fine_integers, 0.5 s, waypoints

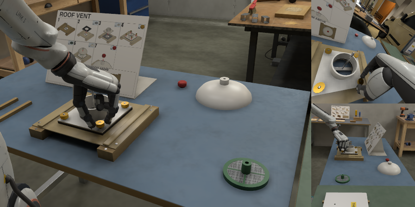R 507 156 72, -3 1 -100, 82 -57 -3, 13, tips 22 42 176, 23 88 178, 10 64 92, -14 59 82, -31 58 74. Base. Camera -95 -347 526, 78 42 -47, 46 -89 -4
50738,15644,7152,-27623,-14456,341,1310,2196,4170,17588,2297,8841,17785,965,6378,9192,-1413,5933,8197,-3130,5839,7408,0,0,0

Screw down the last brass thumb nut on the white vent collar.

50742,15644,7167,-27619,-14455,338,0,680,5417,17605,3725,7589,17707,964,6317,9623,-1407,5833,8591,-3079,5798,7827,12,4,0
